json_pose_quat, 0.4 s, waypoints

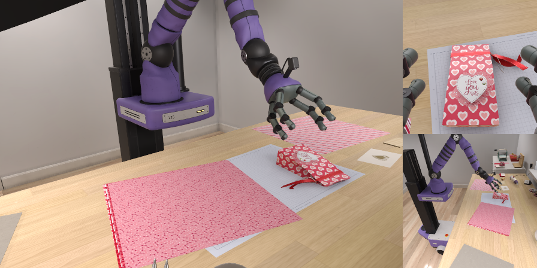R 660 43 869, 78 -14 -61, -17 -99 0, 102, tips 18 -59 147, 18 58 147, -18 59 147, -18 -59 147. Camera 1075 -548 1076, -78 55 -30, 59 81 -5
{"arm": {"position": [0.660, 0.043, 0.869], "rotation": [0.038, 0.895, -0.077, 0.437], "gripper": 0.102, "thumb": [0.018, -0.059, 0.147], "index": [0.018, 0.058, 0.147], "middle": [-0.018, 0.059, 0.147], "ring": [-0.018, -0.059, 0.147]}}

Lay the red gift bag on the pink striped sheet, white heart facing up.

{"arm": {"position": [0.681, 0.040, 0.817], "rotation": [0.040, 0.895, -0.081, 0.436], "index": [0.018, 0.059, 0.147]}}
